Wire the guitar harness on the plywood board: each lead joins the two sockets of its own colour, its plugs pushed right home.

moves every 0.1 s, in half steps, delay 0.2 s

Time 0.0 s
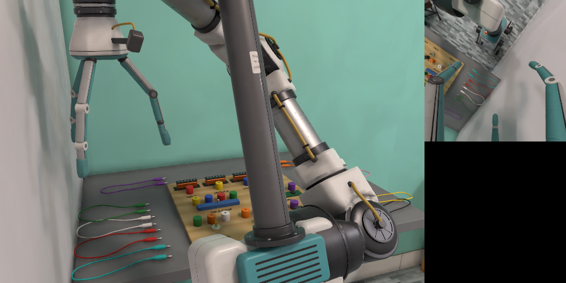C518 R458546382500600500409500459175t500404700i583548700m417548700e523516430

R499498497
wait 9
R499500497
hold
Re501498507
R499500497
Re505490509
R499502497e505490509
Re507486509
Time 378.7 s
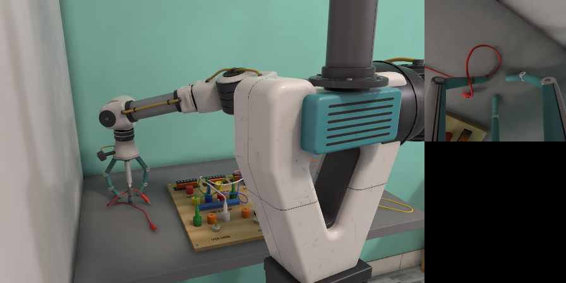C518 R434627492499600501469499595055t500468691i531518692m470517691e516536455

R501528492t500484502
R501524492
R501520492i508504502
R501516492t500494501i506503501m493503502
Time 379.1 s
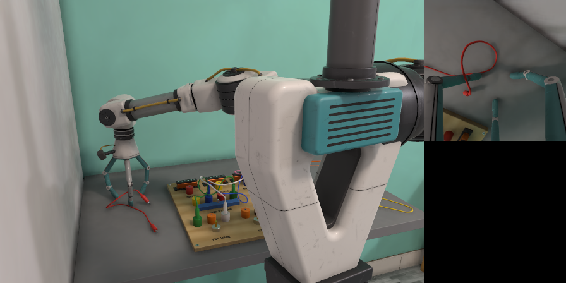C518 R434627492499600501469499595076t500457694i539523694m462522694e516535455

R501512492t500498501i504501501m496502502
R501508492t500500501i502500501m498500501
R500504494t500502501i500498501m500499501
R500498494t500503500i498497500m502497500
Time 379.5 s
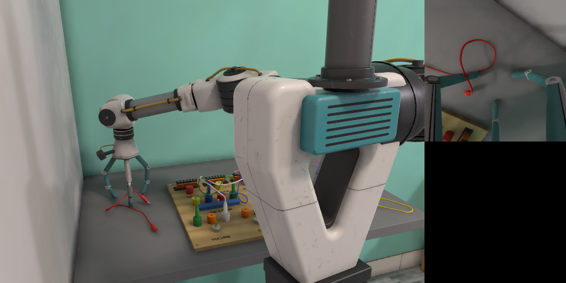C518 R434627492500600501469499595086t500450694i542525694m458525694e517535455

R502494494t500505500i497496500m504496500
R502490494t500506499i495495499m505495499
R501486496t500506499i495496499m505497499
R501484496t500504499i496498499m504498499
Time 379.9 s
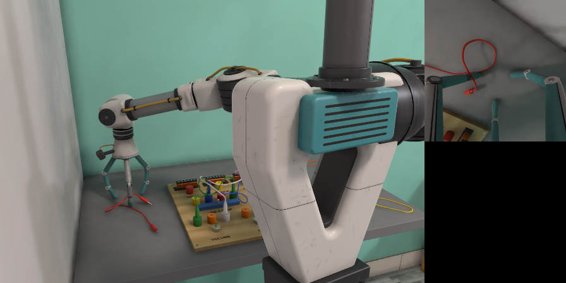C518 R434626492500600500469500595079t500455695i540523695m460522695e517534456

R501484496t500502499i497499499m503499499
R501486496
hold
R499494497
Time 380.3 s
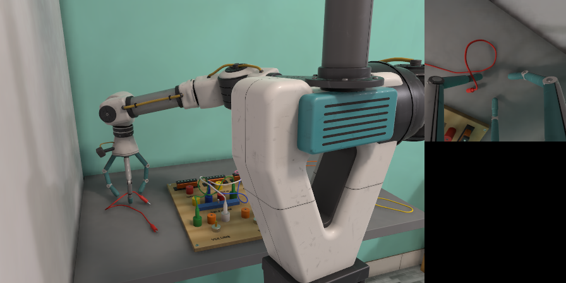C518 R434624492500600500469500595068t500460693i535520693m465520693e518533457

hold
hold
hold
R502494494
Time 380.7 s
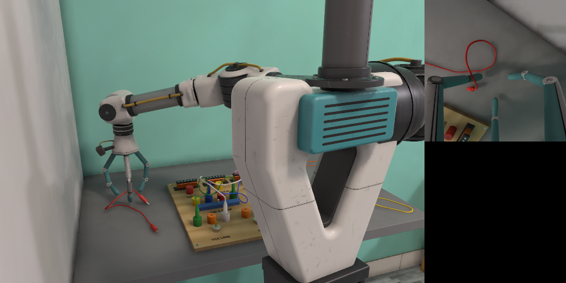C518 R434623492500600500469500595067t500460693i535520693m465520693e518532457

R502488494e494490498
R504476491
R505460487
R510450485
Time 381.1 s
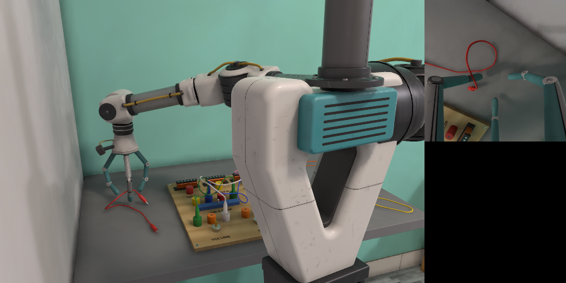C518 R434623491500600500469500595067t500460693i535520693m465520693e519532457

R513442484
R516442481
R518440481
R520442482
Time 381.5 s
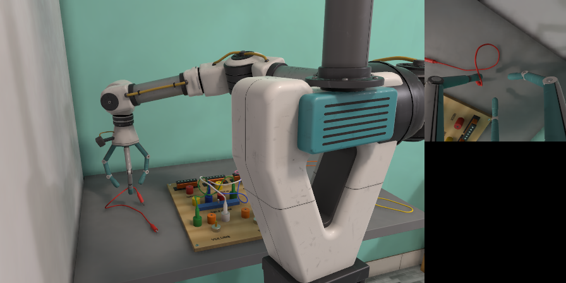C518 R435615489500600501469499595067t500460693i535520693m465520693e522526460

R522442483e524460514
R520446482e520460510
R517450483
R514458486
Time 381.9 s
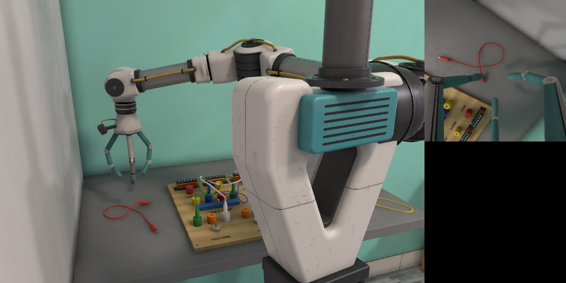C518 R439605487500600501469499595067t500460693i535520693m465520693e527519463

R511470489
R505480493
hold
R500496496
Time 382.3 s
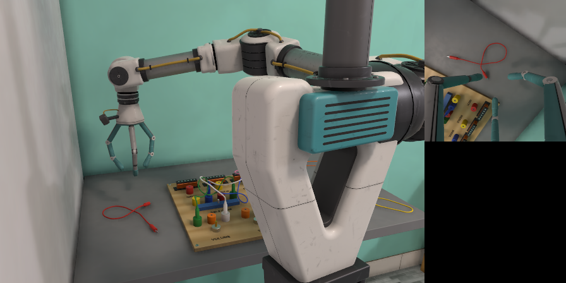C518 R441599485500600500469499595067t500460693i535520693m465520693e531513465

hold
hold
hold
hold
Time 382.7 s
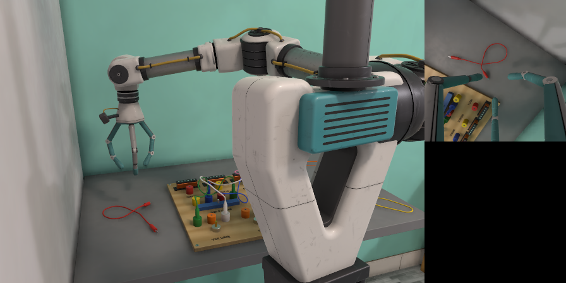C518 R441598485500600500469500595067t500460693i535520693m465520693e531513465

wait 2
R501502498500496500500t500506485i495498485m505498485
R501506496499490502500t500511474i490495474m510495474
R505512498499482504500t500511478i491495478m510495478
R508518497499474504500t500510489i492495489m508495489
R510522496498468506500t500510498i492495498m508495498
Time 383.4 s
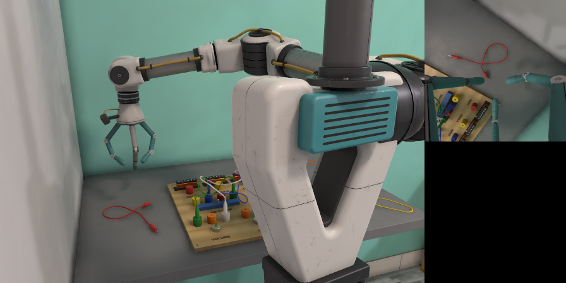C518 R441599484499600500466500594047t500469673i526515673m474515673e531513465

R510524496498464506500t500505500i495497500m505497500
R510524496498464506500t500504500i496498500m504498500
R510524496496464505500t500504499i495497498m505497498
R510524496496466505500t500502500i499499500m501499500e513518510
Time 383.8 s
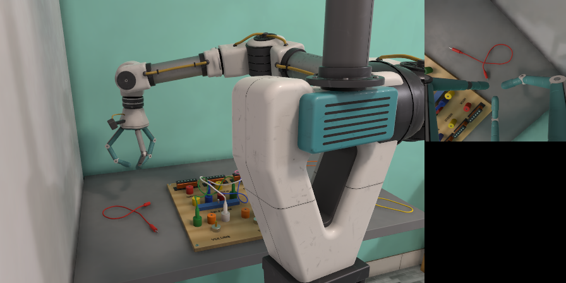C518 R443603484496600498449500586028t500479667i518510668m482510668e535516468

R511524494496466505500
R511524494496466505500
R510526496496464505500
R510524496496464505500
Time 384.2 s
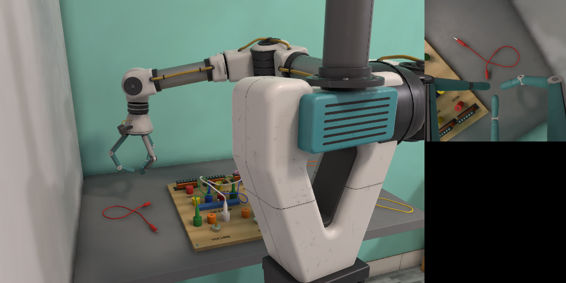C518 R445607484494600495433500574024t500482667i516509667m484509668e538519470

R510524496497464503500
R510524496495466502500
R509524495495466502500
R509524495494466504500
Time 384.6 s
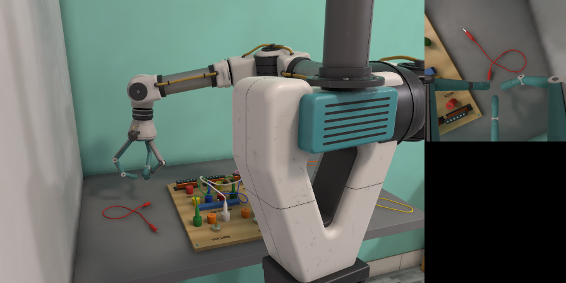C518 R447612483493599491419500558024t500482667i516509668m484509668e541522471

R510524496495466502500
R510522496495468502500
R509518495495472502500e492516499
R507514494496478500500
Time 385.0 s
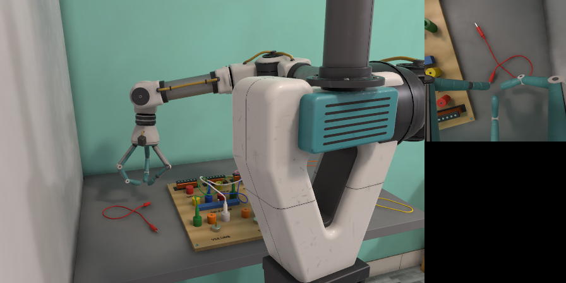C518 R448616482494599487409500541024t500482667i516509668m484509668e542527472

R505508498497484501500
hold
hold
hold
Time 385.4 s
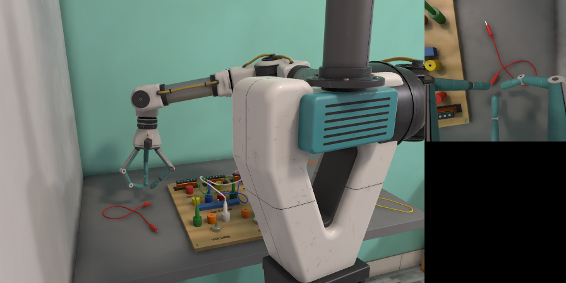C518 R450619482495598483404500529024t500482667i516509668m484509668e541529472

hold
R497512492
R496526488
R496546483
R494556483
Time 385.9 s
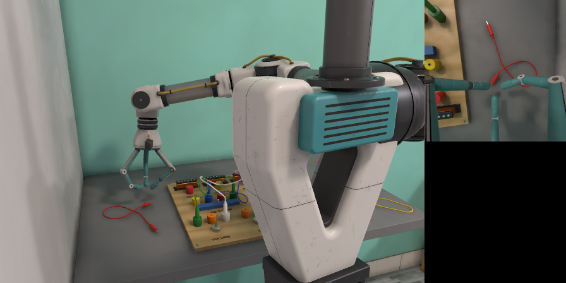C518 R449620482495598483404500528024t500482667i516509668m484509668e541529472

R496558488
R497550492
R500536496
R499522497
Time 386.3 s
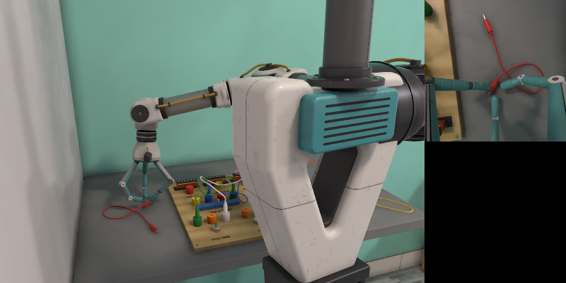C518 R449628480495598483404500528024t500482667i516509668m484509668e540534471

hold
R499504497
hold
hold
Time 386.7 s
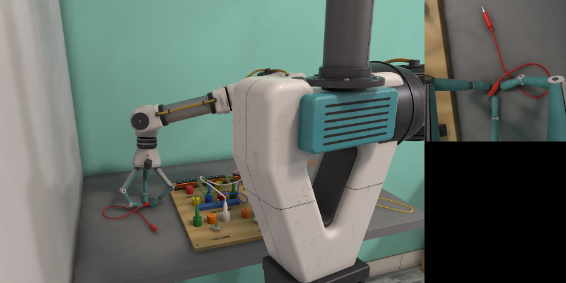C518 R449633479495598483404500528024t500482667i516509668m484509667e539538470

Rt500505500i495498500m504498501
R501500496
Rt500505500i495498500m504498501
Rt500499500i496497500m500500501
Rt500503498i497498498m502498499
Rt500509495i491494494m509494495
